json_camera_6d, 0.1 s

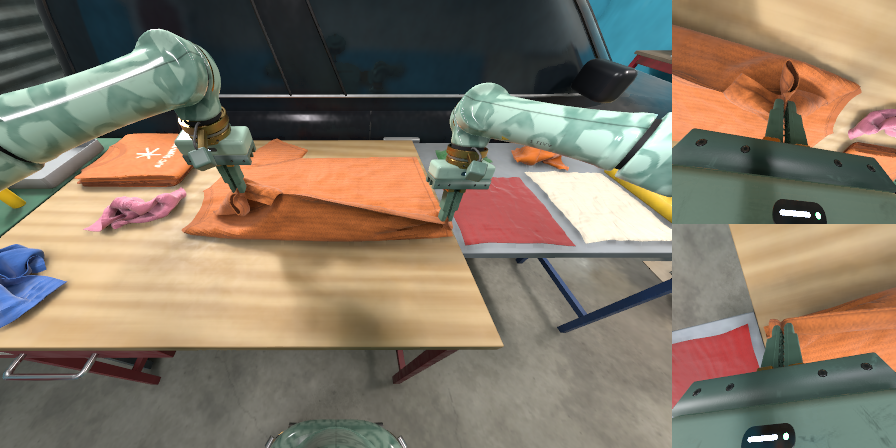R 250 -20 509, 0 84 55, -100 -1 0, 3. L -204 -79 466, 0 58 82, -100 0 0, 4. Base. Head 0 49. Camera 1251, 0 -66 -75
{"right": {"position": [0.250, -0.020, 0.509], "rotation": [-0.007, 0.546, -0.838, -1.000, -0.007, 0.004], "gripper": 0.003}, "left": {"position": [-0.204, -0.079, 0.466], "rotation": [0.001, 0.815, -0.579, -1.000, 0.001, 0.001], "gripper": 0.004}, "base": [0.000, 0.000, 0.000], "head": [0.000, 0.850]}

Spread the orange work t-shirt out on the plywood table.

{"right": {"position": [0.250, -0.027, 0.520], "rotation": [-0.006, 0.526, -0.851, -1.000, -0.005, 0.004], "gripper": 0.000}, "left": {"position": [-0.204, -0.091, 0.488], "rotation": [0.001, 0.825, -0.565, -1.000, 0.002, 0.001], "gripper": 0.006}, "base": [0.000, 0.000, 0.000], "head": [0.000, 0.848]}
